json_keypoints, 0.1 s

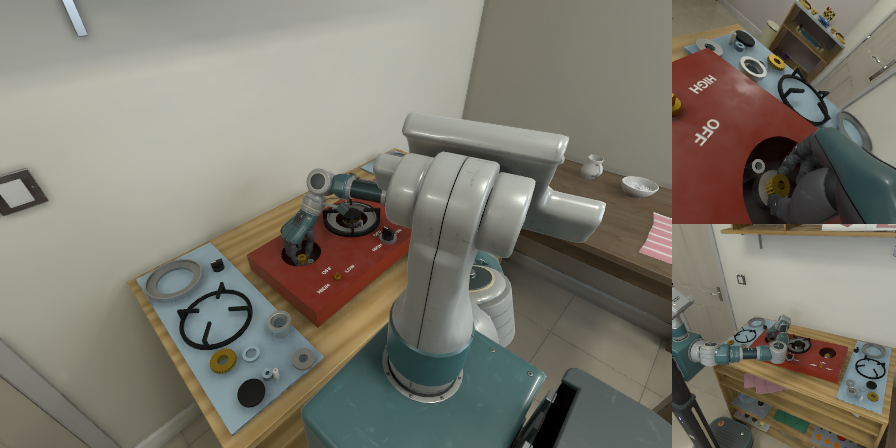R 555 -228 903, 0 2 -100, 6 100 2, 11, tips 15 28 124, 17 63 125, 6 45 70, -10 42 62, -22 40 56. Base. Camera -24 183 1558, 57 -55 -61, -71 -70 -4
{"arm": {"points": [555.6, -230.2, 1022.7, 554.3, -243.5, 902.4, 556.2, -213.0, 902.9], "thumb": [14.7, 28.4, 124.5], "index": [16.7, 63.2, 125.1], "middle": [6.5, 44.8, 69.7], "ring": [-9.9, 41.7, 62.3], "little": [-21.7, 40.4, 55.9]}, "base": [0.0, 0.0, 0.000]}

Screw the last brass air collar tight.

{"arm": {"points": [555.3, -230.4, 1023.0, 554.0, -243.0, 902.8, 555.8, -214.0, 903.3], "thumb": [17.6, 27.4, 123.5], "index": [14.8, 65.7, 125.1], "middle": [6.5, 44.8, 68.8], "ring": [-10.0, 41.7, 62.4], "little": [-21.2, 40.4, 55.5]}, "base": [0.1, -0.1, 0.000]}
